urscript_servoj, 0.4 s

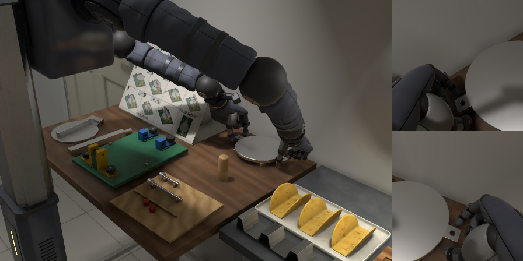R joints 47 56 -88 74 71 -10 33, 549 -326 26, 1 34 -94, 100 -1 0, 23, tips 15 20 125, 15 73 125, 6 43 75, -10 40 66, -22 39 59. L joints 48 -6 -87 54 12 -55 85, 551 -133 27, 0 -14 -99, -100 0 0, 23, tips 15 -20 124, 15 -73 125, 6 -44 75, -10 -40 66, -21 -39 59. Torso joints 921. Base. Camera -402 -988 699, 59 66 -46, 75 -66 0
servoj([0.8172, 0.9700, -1.5394, 1.2963, 1.2478, -0.1697, 0.5728]) # right
rq_move(194) # right
set_thumb([0.015, 0.020, 0.125]) # right
set_index([0.015, 0.073, 0.125]) # right
set_middle([0.006, 0.043, 0.075]) # right
set_ring([-0.010, 0.040, 0.066]) # right
set_little([-0.022, 0.039, 0.059]) # right
servoj([0.8293, -0.1069, -1.5118, 0.9497, 0.2155, -0.9592, 1.4895]) # left
rq_move(193) # left
set_thumb([0.015, -0.020, 0.124]) # left
set_index([0.015, -0.073, 0.125]) # left
set_middle([0.006, -0.044, 0.075]) # left
set_ring([-0.010, -0.040, 0.066]) # left
set_little([-0.021, -0.039, 0.059]) # left
set_torso([0.921])
set_base([0.000, 0.000, 0.0000])

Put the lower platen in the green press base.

servoj([0.8154, 0.9712, -1.5361, 1.2987, 1.2416, -0.1714, 0.5772]) # right
rq_move(220) # right
set_thumb([0.015, 0.028, 0.125]) # right
set_index([0.015, 0.067, 0.125]) # right
set_ring([-0.010, 0.041, 0.065]) # right
set_little([-0.021, 0.039, 0.059]) # right
servoj([0.8292, -0.1058, -1.5113, 0.9527, 0.2149, -0.9611, 1.4892]) # left
rq_move(213) # left
set_thumb([0.015, -0.026, 0.124]) # left
set_index([0.015, -0.068, 0.125]) # left
set_middle([0.006, -0.044, 0.074]) # left
set_ring([-0.010, -0.041, 0.066]) # left
set_little([-0.021, -0.039, 0.060]) # left
set_base([0.000, 0.000, 0.0001])
